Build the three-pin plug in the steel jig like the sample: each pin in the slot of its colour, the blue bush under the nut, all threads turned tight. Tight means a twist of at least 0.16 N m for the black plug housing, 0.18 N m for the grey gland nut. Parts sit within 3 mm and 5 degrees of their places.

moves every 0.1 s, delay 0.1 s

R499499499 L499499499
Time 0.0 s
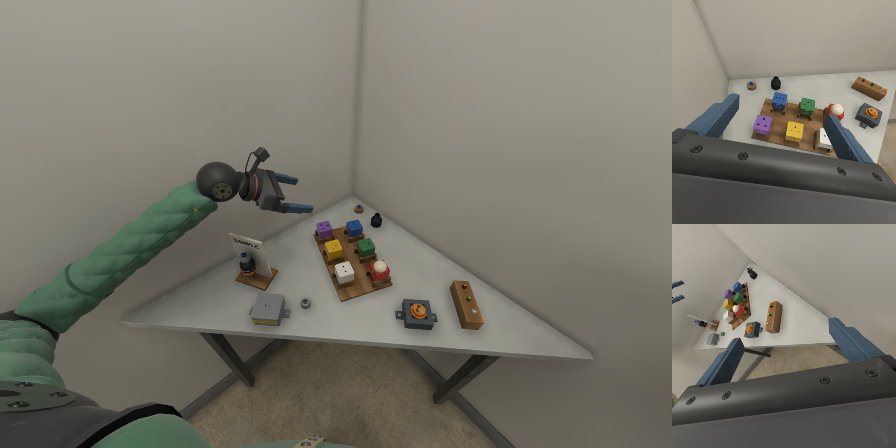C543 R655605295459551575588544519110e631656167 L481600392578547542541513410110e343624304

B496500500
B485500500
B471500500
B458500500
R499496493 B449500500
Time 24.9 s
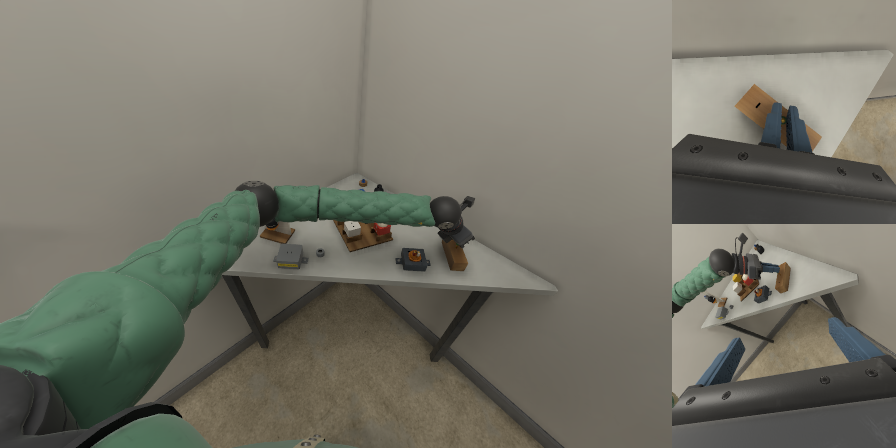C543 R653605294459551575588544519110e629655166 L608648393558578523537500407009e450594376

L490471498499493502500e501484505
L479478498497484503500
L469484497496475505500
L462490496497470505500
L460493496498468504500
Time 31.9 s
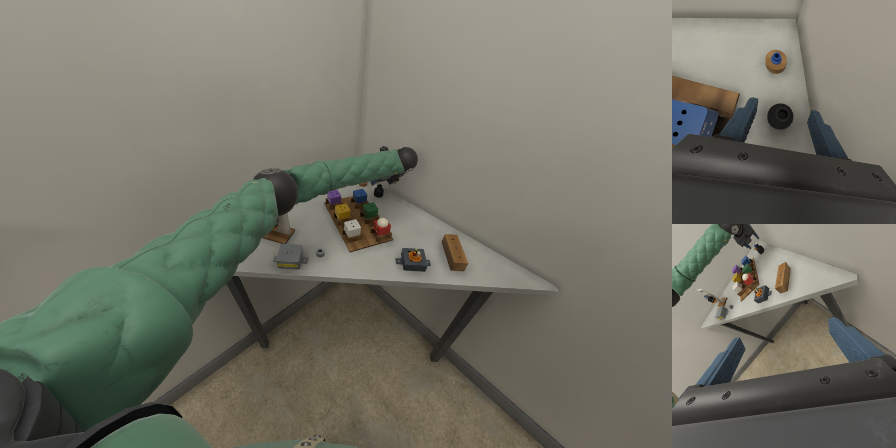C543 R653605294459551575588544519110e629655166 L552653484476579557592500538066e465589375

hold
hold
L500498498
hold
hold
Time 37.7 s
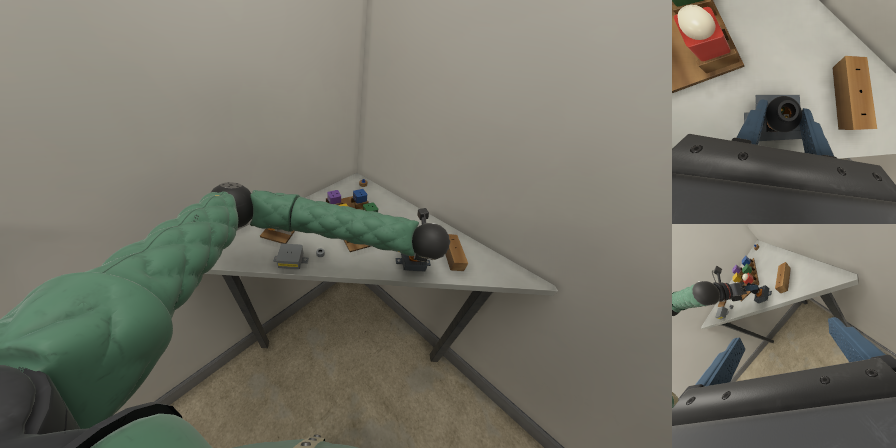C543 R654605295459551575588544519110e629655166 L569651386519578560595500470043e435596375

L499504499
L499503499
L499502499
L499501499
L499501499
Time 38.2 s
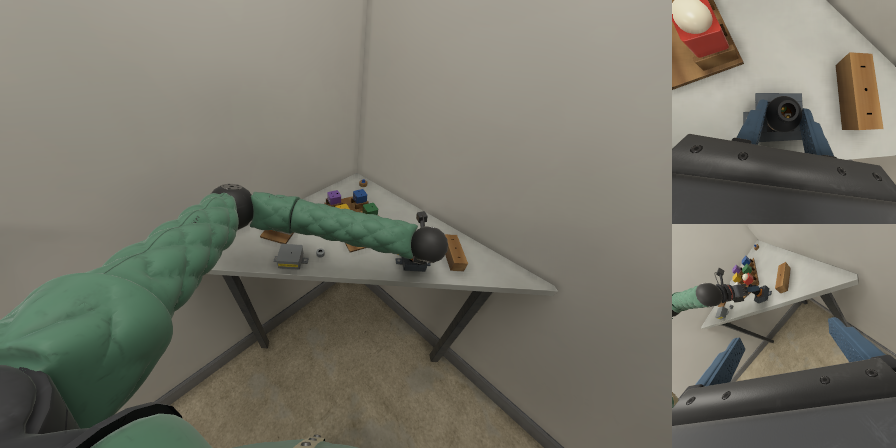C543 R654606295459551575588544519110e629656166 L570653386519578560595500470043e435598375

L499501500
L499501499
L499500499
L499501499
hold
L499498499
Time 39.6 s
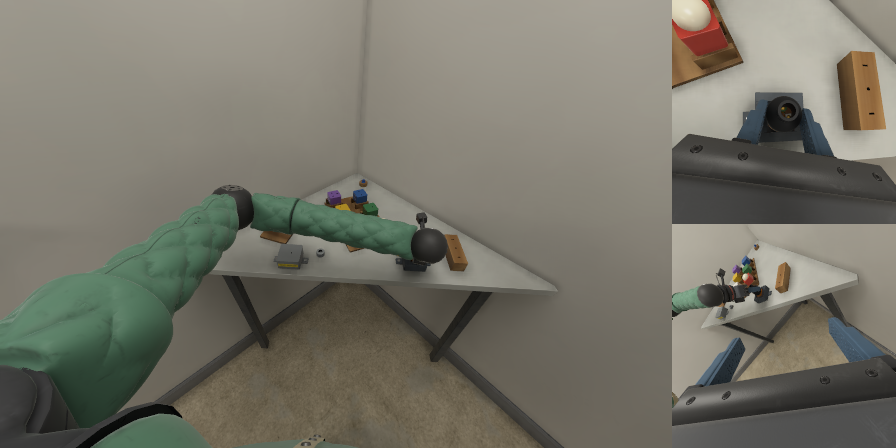C543 R654606295459551575588544519110e629656167 L570654386519578560595500470043e436598375

hold
L499498500498497500500
L498498500495490501500
L498499499491482502500
L498500498486473502500
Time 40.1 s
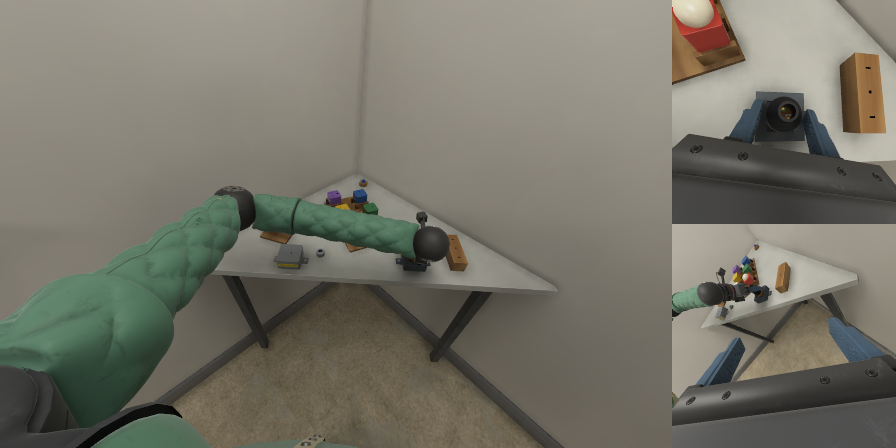C543 R654606295459551575588544519110e629656167 L569654386509583556599500484053e440601374

L498500498483467500500e529510496
L497500498483465498500e525502499
L497499498483465496500
L498500497483465494500e511511495
L498500497484465491500e505508496
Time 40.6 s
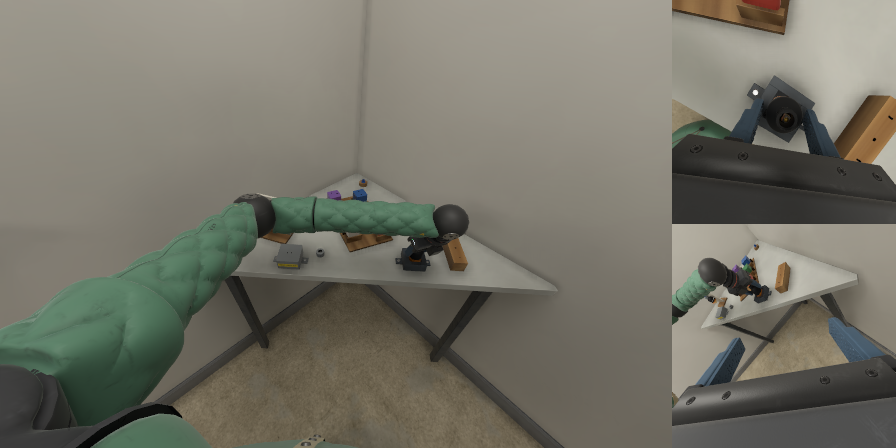C543 R653605295459551575588544519110e629655167 L568655385488595527591500541053e449606372

L499499499487465489500
L499501498488468489500
L500501498491474490500
L500499498495483493487
L500499499498492497500
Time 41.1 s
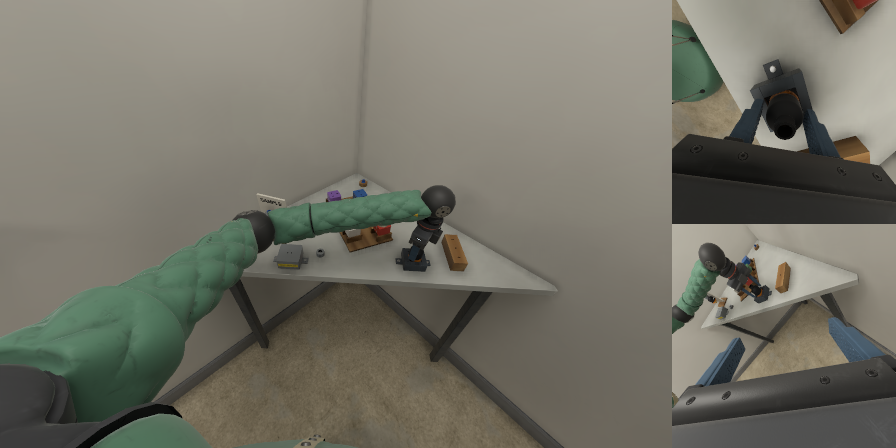C543 R653606295459551575588544519110e629656166 L569656385498600501555500583053e445616367

hold
hold
L499499498500506500500
L499499499500518499496
L499500499500531499500
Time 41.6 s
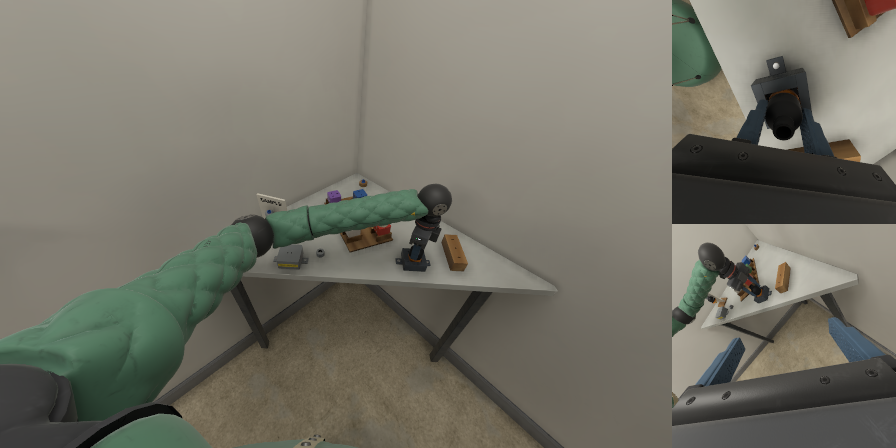C543 R654606295459551575588544519110e629656166 L569656385500600500557500582043e445615367

L499500499500545500500
L499500499500555500500
L499500499500557500500
L499500499500558500500
L499500499500558499500
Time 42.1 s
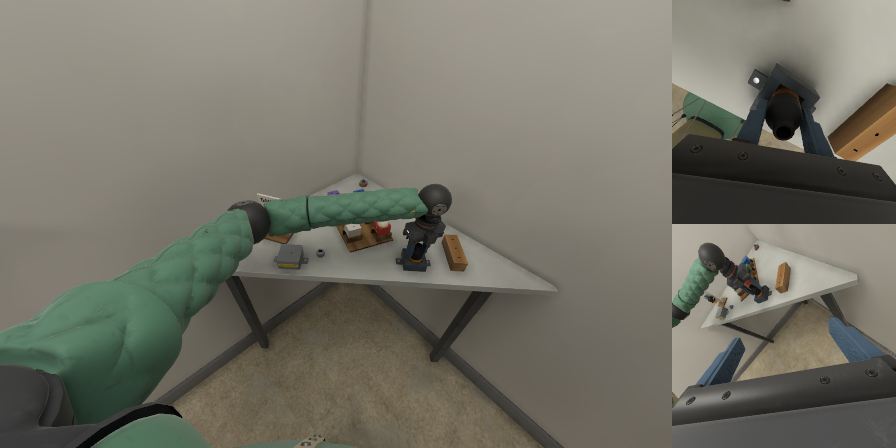C543 R654606295459551575588544519110e629656166 L569656385499600500600501505043e444604373

L499500499500557499500
L499500499500556500500
L499500498500556500500
L499500498500556499500
L498500499500556500500
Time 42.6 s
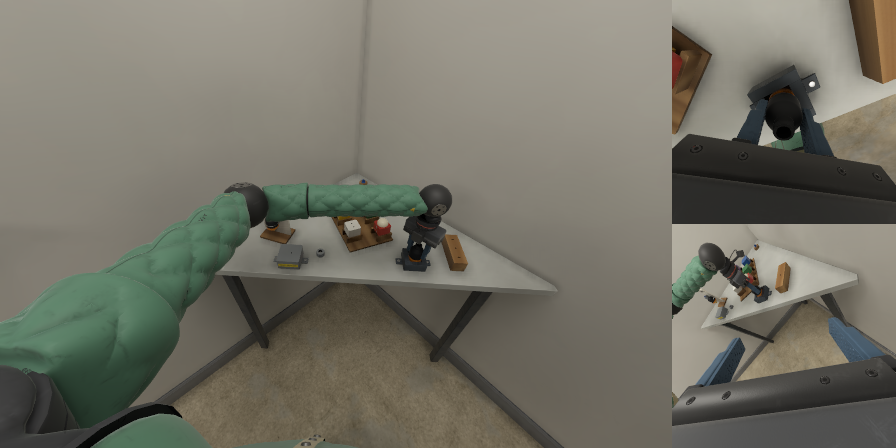C543 R654606295459551575588544519110e629656166 L569656385500600500553500415043e443594376

L498500499500554500500
L498500499499555500500
L499500499500555500500
L499500499500556500500
L499500499499555500500
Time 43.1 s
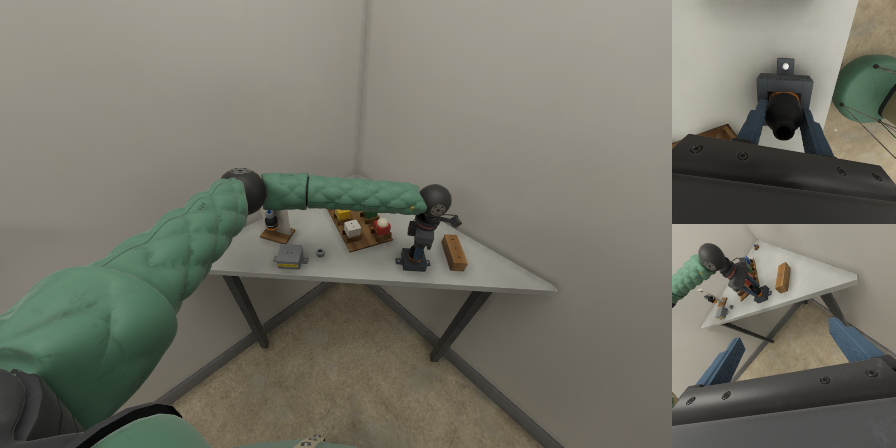C543 R654606295459551575588544519110e629656167 L569656385500600500455500411043e444586379

L498500499500554500500
L499500499500555500500
L499500499500555500500
L499500499500554500500
L499500499500555500500
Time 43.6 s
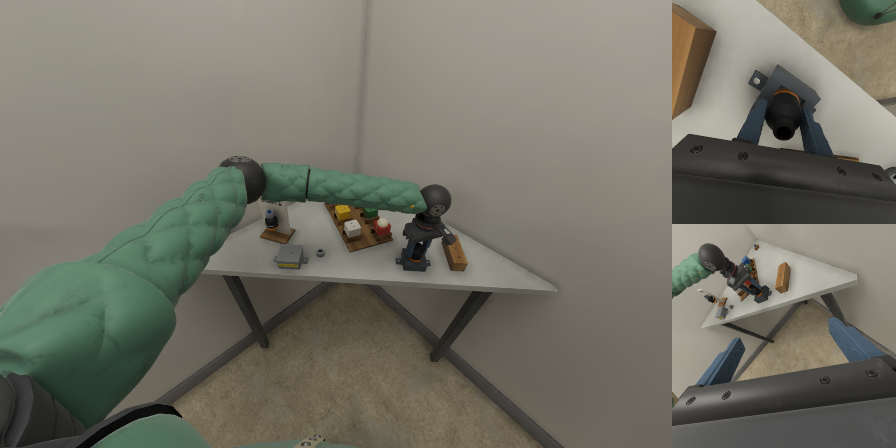C543 R654606295459551575588544519110e629656167 L569656385500600500400500492043e444579380

L499500499500549501500
L499500499500540501500
L499500498500525500500
L499500498500511500500
hold
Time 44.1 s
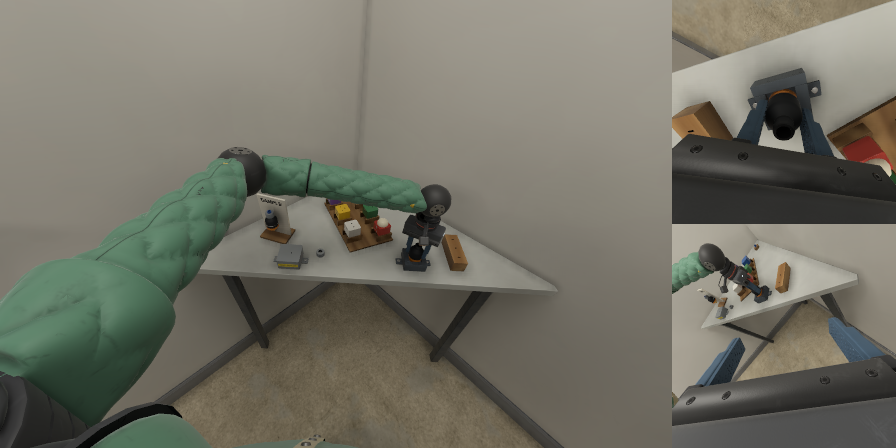C543 R654606295459551575588544519110e629656166 L569656385500600500419500559043e445576381

hold
L499498499500500500500
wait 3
L499498499500500500510
hold
hold
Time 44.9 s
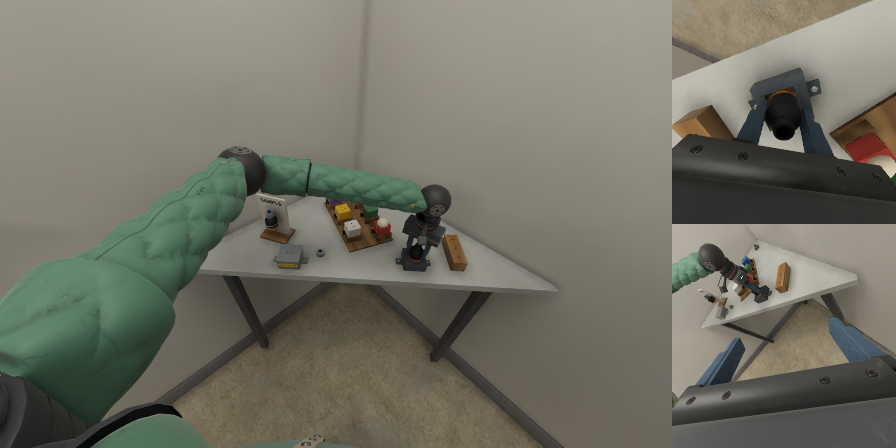C543 R654606294459551575588544519110e629656166 L569656385500600500420500560053e445576381

hold
L499499499500498500500
L499499499500488500500
L499500499500474500500
L499500499500461500500
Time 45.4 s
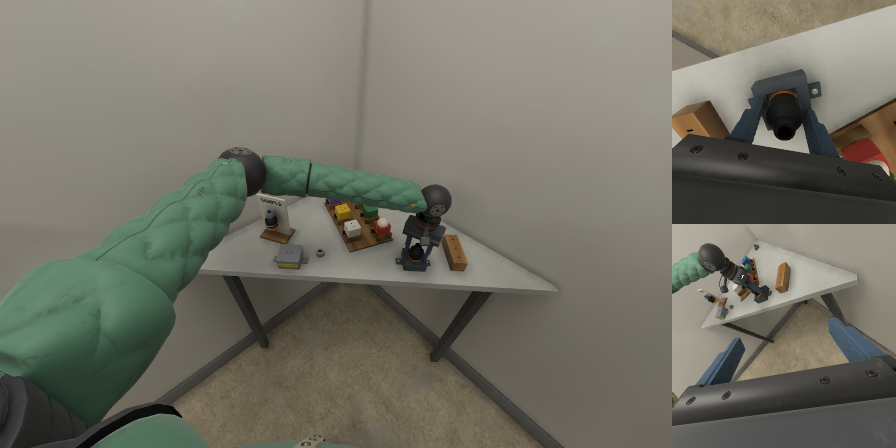C543 R654606294459551575588544519110e629656166 L569656385499600500410500543053e445577380

L499499499500450499500
L499498499501446500500
L499499499500444500500
L500498499500444500500
L498499499500446500500
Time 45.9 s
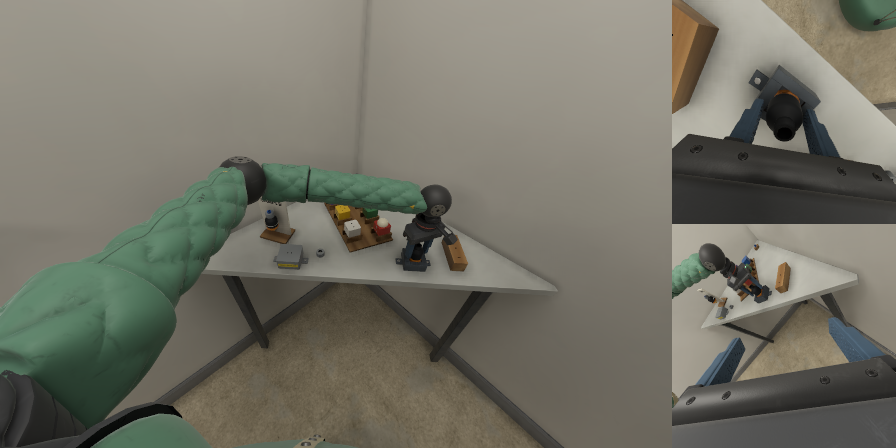C543 R654606294459551575588544519110e629656166 L569656385500600499414499449053e444583379

L499499499501445500500
L499499500501445500500
L499499499500444500500
L499498499500445500500
L499499499500445500500
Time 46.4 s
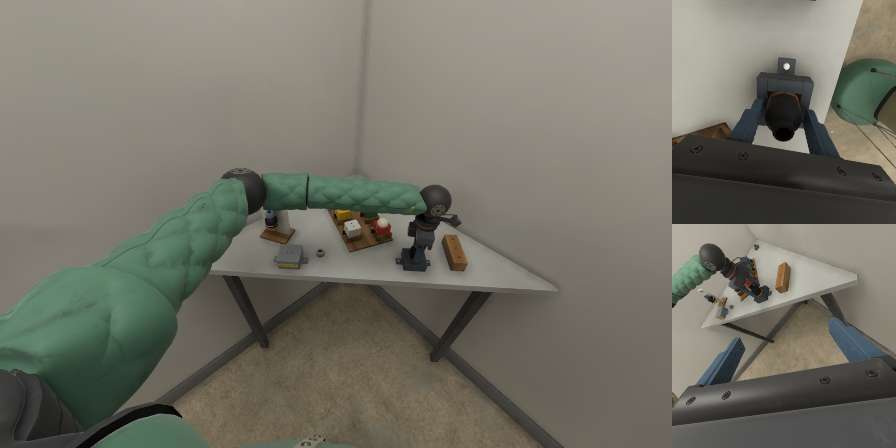C543 R654606294459551575588544519110e629656166 L569656385500600500500500400053e443590377

L499499499501446500500
L499498500501446500500
L499498499500446500500
L498499499500445500500
L498499499501443500500
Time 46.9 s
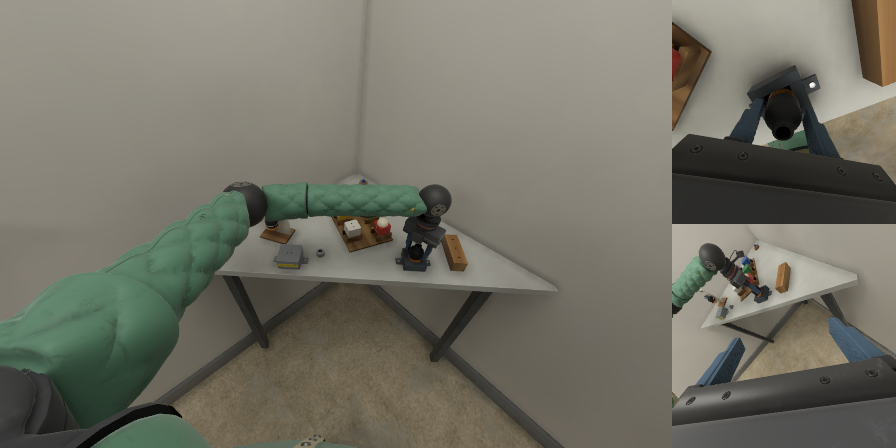C543 R654606294459551575588544519110e629656166 L569657385500600500585500448053e443598375

L499498499501443500500
L500499499500442500500
L499499499500442500500
L499499499500443500500
L499498499500445500500
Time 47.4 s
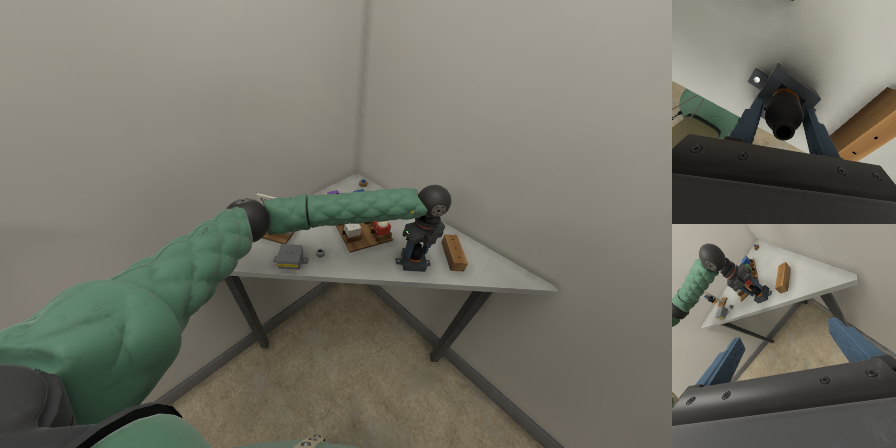C543 R654606295459551575588544519110e629656166 L569656385500600500587500549053e444609371

L499499499500454500500
L498499500501468500487
L498498500501484500500
L499499499500495500500
hold
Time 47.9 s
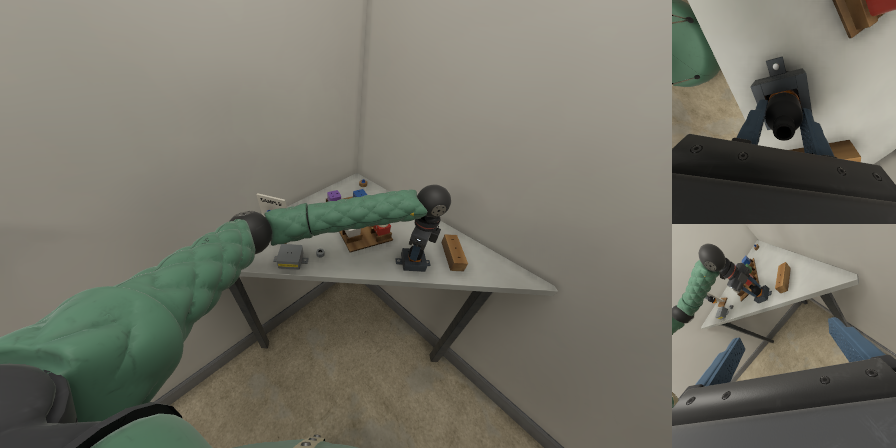C543 R654606295459551575588544519110e629656166 L569656385500600500552500585043e444614368

L499499499500504500500
L499499499500516500496
L499499499500530500500
L499499499500544500500
L499499499500554500500
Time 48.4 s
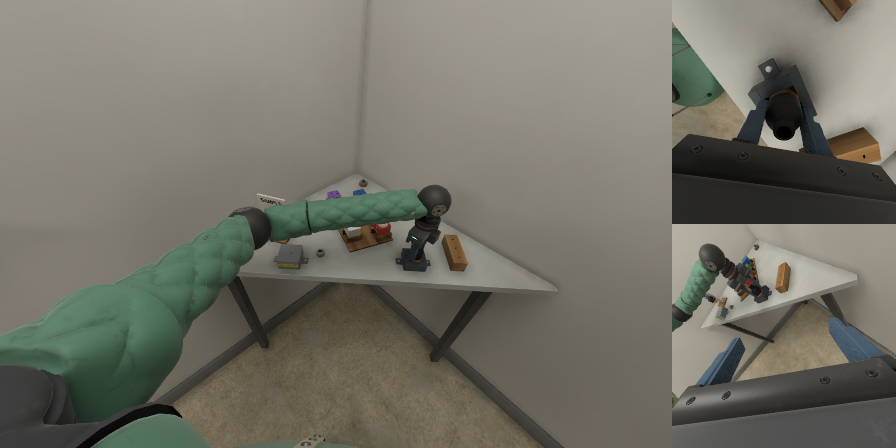C543 R654606295459551575588544519110e629656166 L569656385500600500582500558043e444610370

L499499499500558500500
L499499499500559500500
L499499499500558500500
L499499499500557500500
L499499499500556500500
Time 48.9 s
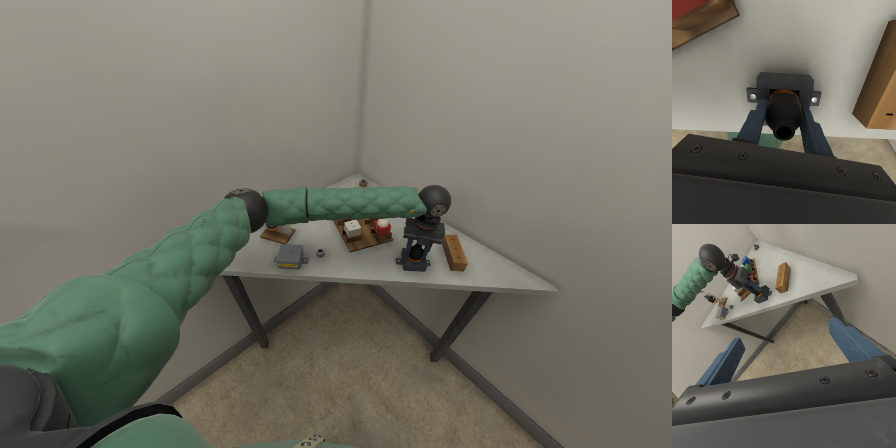C543 R654606295459551575588544519110e629656166 L569657385500600500590500456043e443598375

L499499499500556500500
L499499499500556500500
L499499499500555500500
L499499499500554500500
L500499499500556500500
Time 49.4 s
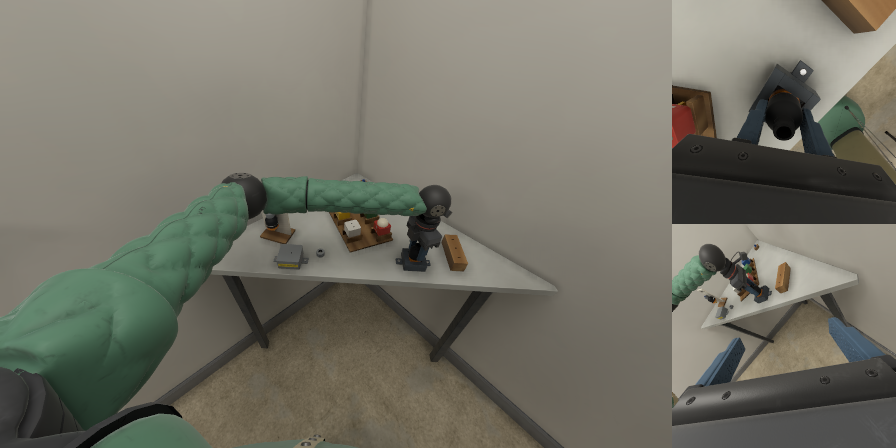C543 R654606295459551575588544519110e629656166 L569657385500600500508500400043e443590378

L499499499500556500500
L499499499500555500500
L499499499500555500500
L499499499500555500500
L500499499500556500500
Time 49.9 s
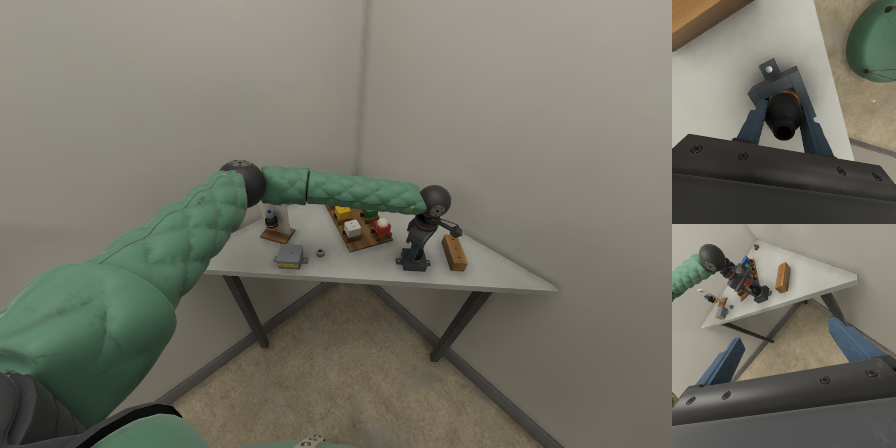C543 R654606294459551575588544519110e629656166 L569657385500600500419500442043e444582379

L500499499500556500500
L499499499500555500500
L499499499500555500500
L499499499500549500500
L499499499500541500500
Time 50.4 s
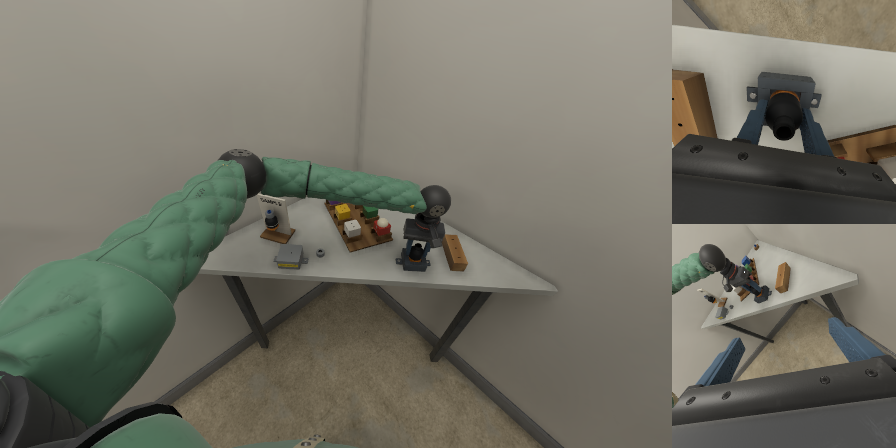C543 R654606294459551575588544519110e629656166 L569657385500600500408500538043e445576381

L499499499500526500500
L499499499500512500500
L499499499500503500500
hold
hold
L499499499500500500510
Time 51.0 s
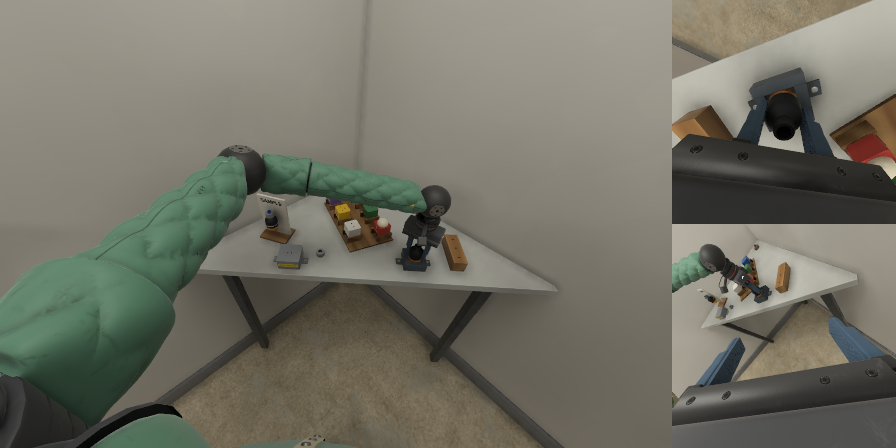C543 R654606294459551575588544519110e629656166 L569657385500600500419500559043e445575381

hold
hold
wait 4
L499499499
L499498499500493500500
L499498499500480500500
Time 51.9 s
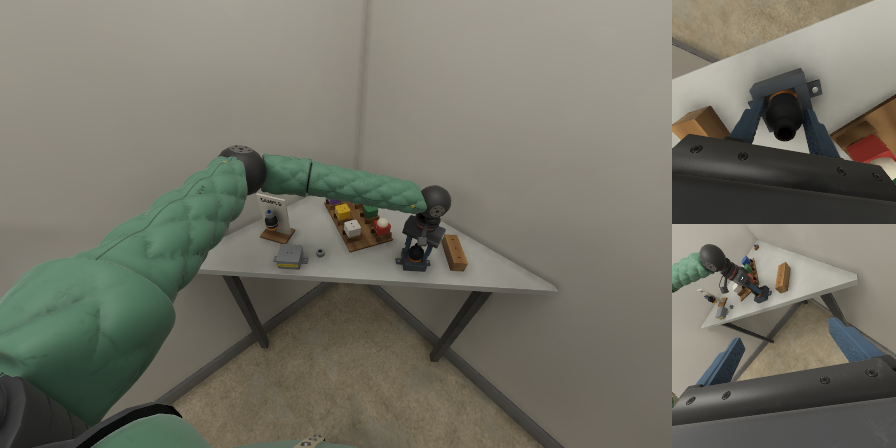C543 R654606294459551575588544519110e629656166 L569657385500600500417500556053e445575381

L499498499500466500500
L499499499500454500500
L499499499500447499500
L499499499501445499500
L498498499501444500500
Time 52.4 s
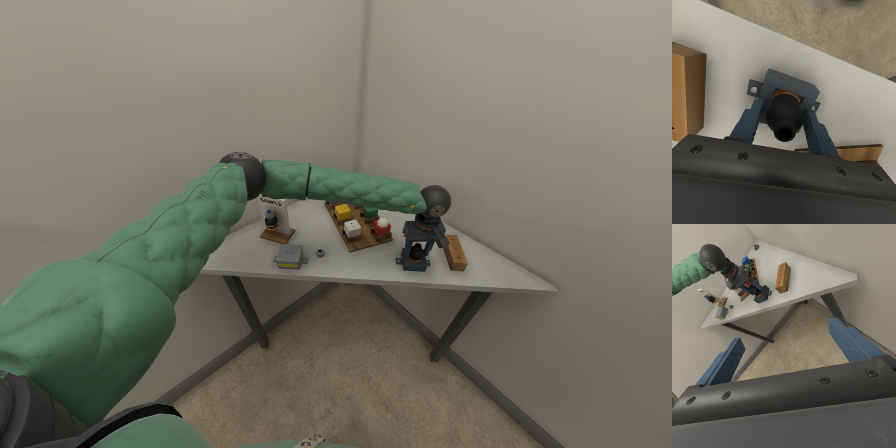C543 R653606294459551575588544519110e629656166 L569657385500600500403500477053e444580380

L499498499500444500500
L499499499500445500500
L499499499500445500500
L499498500500444500500
L499499499500446500500
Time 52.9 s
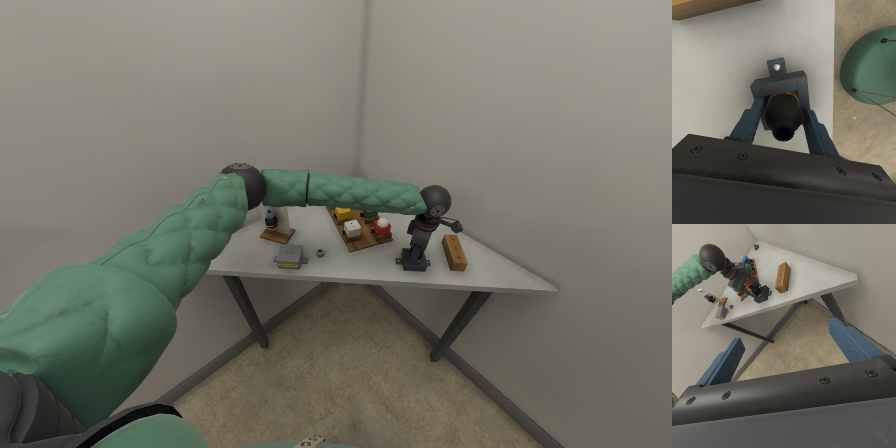C543 R654606294459551575588544519110e629656166 L569657385500600500471499404053e443587378

L499499499501446500500
L499498499501445500500
L499498499500445500500e503520494
L499499500500444500500
L499500499500445500500
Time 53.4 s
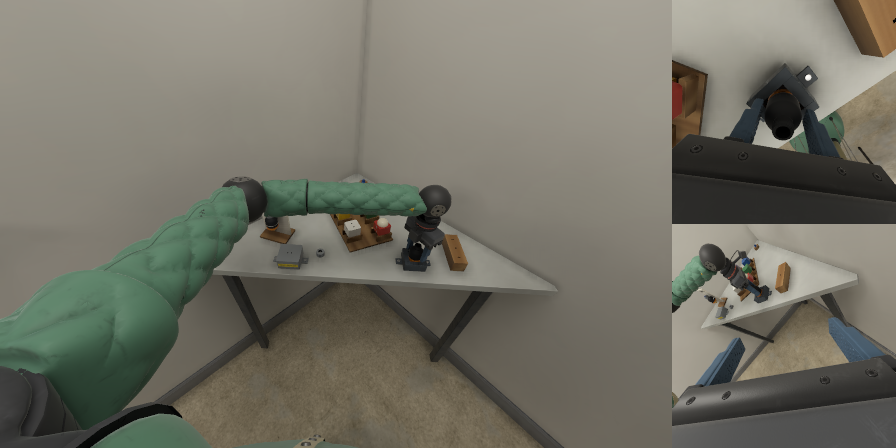C543 R654605294459551575588544519110e629656166 L569657385500600499567500425053e443596376

L499498499501445500500
L499499499501446500500
L499498499500444500500
L499499499500443500500
L499499499501443500500
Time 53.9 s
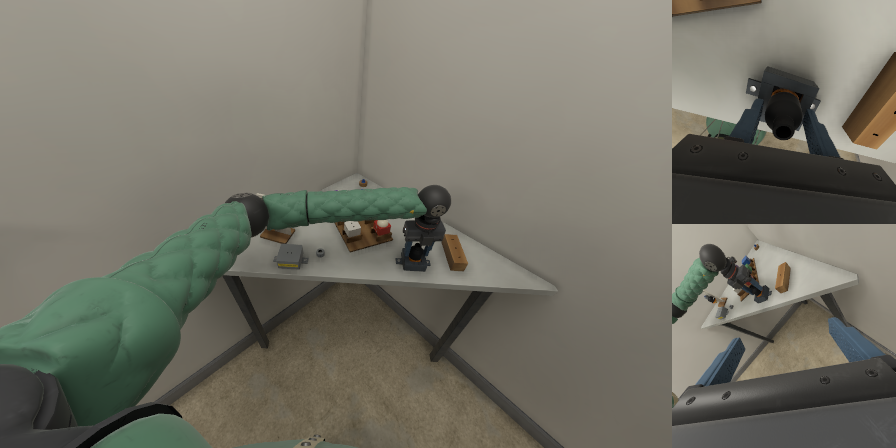C543 R654605294459551575588544519110e629656166 L569657385500600500598500520053e443605372

L499499499500442500500
L499498499500451500500
L499498500500461500487
L499499500500476500500
L498499499500490500500
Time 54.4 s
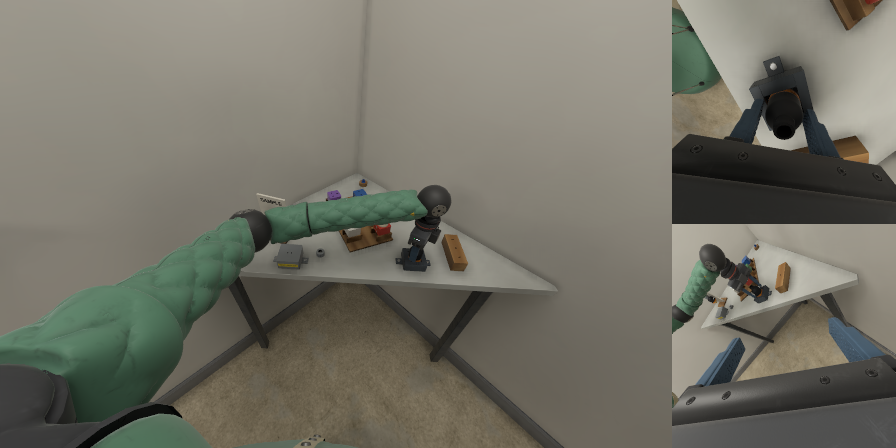C543 R654605295459551575588544519110e629656166 L569657385500600500553500585043e444614368

hold
hold
L499499499500510500496
L499499499500523500500
L499499499500537500500
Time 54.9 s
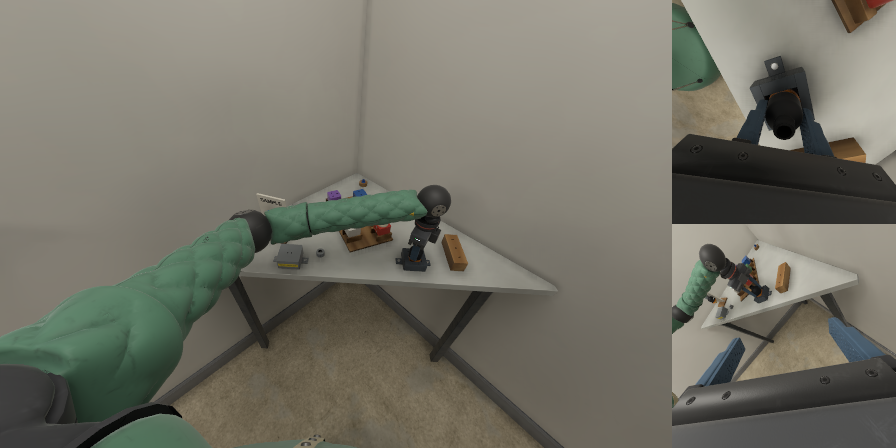C543 R654605295459551575588544519110e629656166 L569657385500600500565500576043e444612369

L499499499500550500500
L499499499500556500500
L499499500500557500500
L499499499500556500500
L500499499500556499500
